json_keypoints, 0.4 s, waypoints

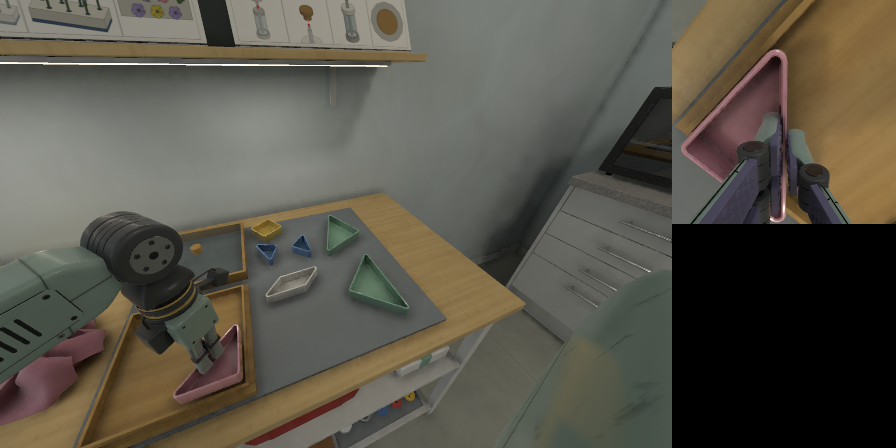R 516 25 64, 0 0 -100, 85 52 0, 3. Base. Camera 229 -50 472, 68 -47 -56, -57 -82 0
{"arm": {"points": [516.2, 25.4, 183.8, 506.0, 19.2, 63.8, 525.4, 31.1, 63.7]}, "base": [0.0, 0.0, 0.000]}

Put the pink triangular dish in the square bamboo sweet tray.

{"arm": {"points": [516.1, 25.6, 173.6, 506.9, 19.9, 53.7, 524.3, 30.4, 53.5]}, "base": [-0.1, 0.2, 0.000]}
